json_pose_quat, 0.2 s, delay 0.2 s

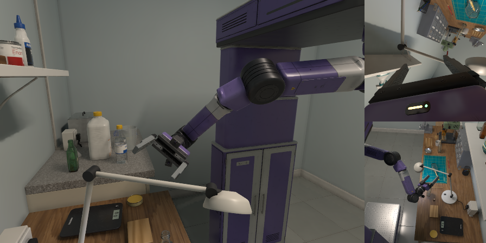R 225 -690 363, 81 -58 2, 48 66 -58, 110. Camera 731 -765 589, -93 28 -22, 29 96 0
{"arm": {"position": [0.225, -0.690, 0.363], "rotation": [0.581, 0.002, 0.701, -0.413], "gripper": 0.110}}

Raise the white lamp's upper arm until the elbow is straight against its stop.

{"arm": {"position": [0.247, -0.703, 0.362], "rotation": [0.590, 0.009, 0.700, -0.403]}}
